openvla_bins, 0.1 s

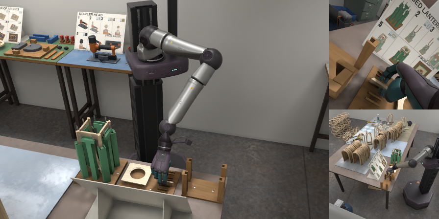R 1 313 1440, 2 83 55, -28 54 -80, 18, tips 15 30 124, 24 64 126, 6 64 126, -10 40 66, -22 38 59. Base. Camera 1086, -2 -83 -55

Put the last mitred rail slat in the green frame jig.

127 128 127 128 128 128 48 128 128 128 128 128 128 128 128 128 128 128 128 128 128 128 128 128 128
